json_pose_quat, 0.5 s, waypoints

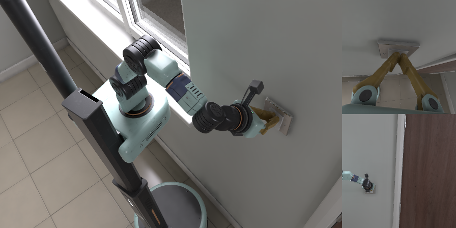R 166 -397 1259, 71 -36 -61, -45 -89 0, 0. Camera -291 -540 1915, 40 45 -80, 61 -78 -14
{"arm": {"position": [0.166, -0.397, 1.259], "rotation": [0.103, 0.872, -0.205, 0.432], "gripper": 0.000}}

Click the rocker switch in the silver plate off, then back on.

{"arm": {"position": [0.151, -0.394, 1.251], "rotation": [0.103, 0.875, -0.208, 0.424]}}
